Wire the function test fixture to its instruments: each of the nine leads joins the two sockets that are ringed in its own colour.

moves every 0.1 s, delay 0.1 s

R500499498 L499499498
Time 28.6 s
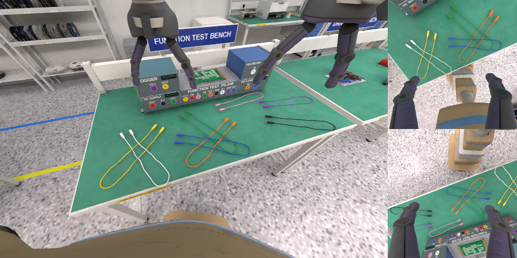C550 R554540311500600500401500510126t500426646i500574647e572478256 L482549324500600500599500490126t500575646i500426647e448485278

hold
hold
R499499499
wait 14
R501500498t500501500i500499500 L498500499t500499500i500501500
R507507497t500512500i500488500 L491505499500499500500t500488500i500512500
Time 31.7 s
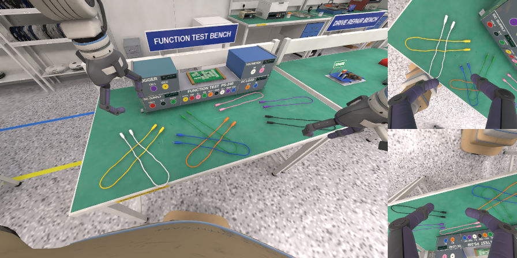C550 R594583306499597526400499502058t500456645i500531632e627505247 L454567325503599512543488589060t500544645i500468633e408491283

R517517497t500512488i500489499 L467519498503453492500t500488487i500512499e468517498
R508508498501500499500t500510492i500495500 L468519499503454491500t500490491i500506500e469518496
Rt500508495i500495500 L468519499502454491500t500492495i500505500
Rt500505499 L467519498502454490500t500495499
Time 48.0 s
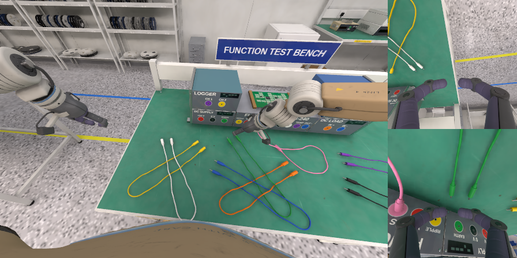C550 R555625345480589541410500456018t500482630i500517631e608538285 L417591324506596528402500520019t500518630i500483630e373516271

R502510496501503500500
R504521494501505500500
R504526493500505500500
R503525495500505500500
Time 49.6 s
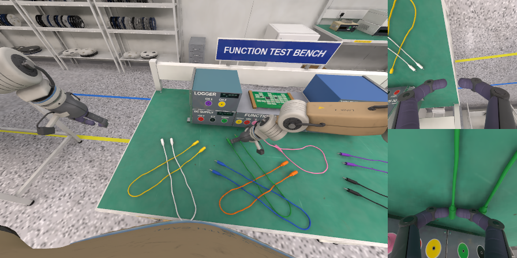C550 R556639343484589543407501464010t500487630i500513630e607547286 L418591324506596528402500520019t500518630i500483630e373516271

R501500499t500514489i500476482
R501498499t500516489i500475481
R501495499t500517489i500473481
R500489499t500514491i500477485
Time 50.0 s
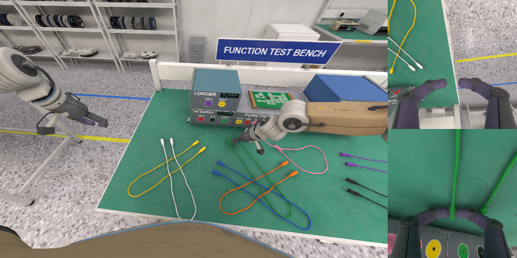C550 R556639343484589543407501464007t500488628i500512629e607547286 L418591324506596528402500520019t500518630i500483630e373516271

R501481498500501501500t500511493i500482489
R502471498499505503500t500508496i500487493e505482498
R507464497498509505500e508478495
R520461493496513507500t500509495i500486492e519477486
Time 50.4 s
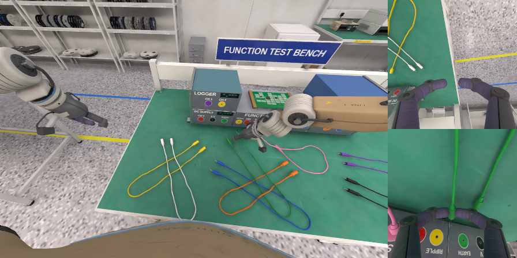C550 R557632343483589543406499466007t500488629i500511630e608543285 L417591324506596528402500520019t500518630i500483630e373516271

R534464489495516509500t500511493i500483489
R547477486495518510500t500513491i500480486
R552495485495518510500t500514490i500478484
R548509490495516509500
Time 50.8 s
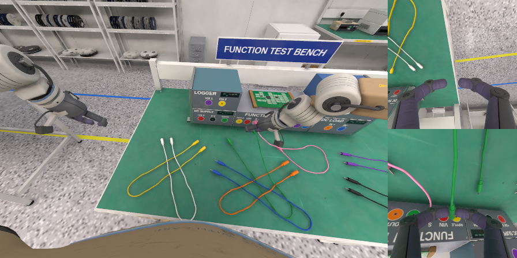C550 R569618339482589542402486488007t500488629i500511630e620535276 L418590324506596528402500520019t500518630i500483630e373515270

R538516497496514507500t500510493i500483489
R522518504497509504500t500508495i500487492
R510517507498505502500
R502509505500502501500
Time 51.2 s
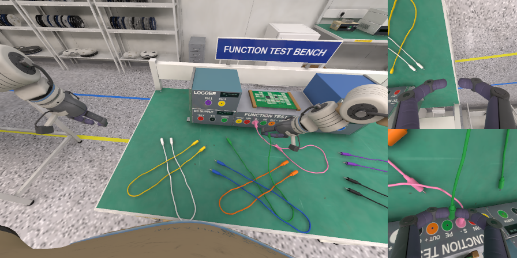C550 R585623338481589540403475509007t500488629i500511630e628540268 L417590324506596528402500520019t500518630i500483630e372515271

R500502502
hold
hold
R502497507503500500500e497498504
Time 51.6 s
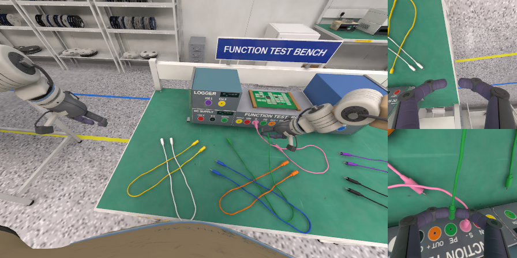C550 R585626339480589541404474510007t500488629i500511630e627542268 L417590324506596528402500520019t500518630i500483630e373515271

R503496515505500499500
R503497517504500499500
R502500515502500500500
R501500513
